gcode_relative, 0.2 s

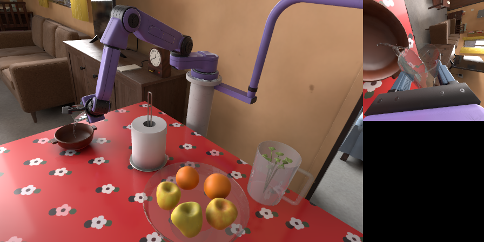R 478 -180 106, -13 -85 -52, -1 -52 85, 60. Camera 792 610 560, -64 -58 -51, -71 70 9

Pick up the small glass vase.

G91 G1 X3.2 Y1.1 Z0.8 A-1.9 B6.6 C-0.2 S44.0
